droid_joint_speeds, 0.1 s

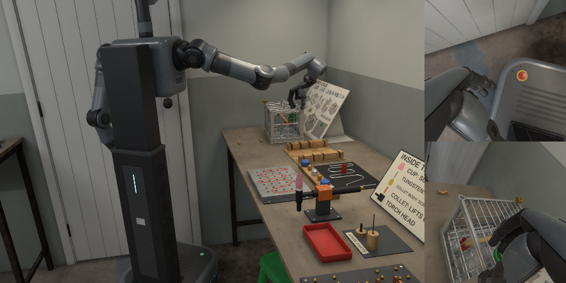R joints 20 62 3 63 93 -94 -81, 501 -555 1014, -1 0 -100, 41 91 0, 40, tips 18 15 124, 26 72 125, 6 72 124, -13 40 66. L joints -29 8 -17 61 27 -34 40, 70 199 540, -40 -64 -65, -47 -47 75, 96, tips 17 13 122, 29 -106 123, 6 -107 125, -18 -107 121. Torso joints 783. Base. Camera -1238 -908 1440, 85 42 -32, 42 -91 -7

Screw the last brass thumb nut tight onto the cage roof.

[0.30, -0.08, -0.15, -0.27, -0.09, -0.01, -0.05, 0.68, 0.000, 0.000, 0.000, 0.000, 0.000, 0.000, 0.000, 0.000, 0.000, 0.000, 0.000, 0.000, -0.01, -0.01, 0.00, 0.02, -0.04, -0.01, 0.03, 0.00, 0.000, 0.000, 0.000, 0.000, 0.000, 0.000, 0.000, 0.000, 0.000, 0.000, 0.000, 0.000, 0.000, 0.000, 0.000, 0.00]
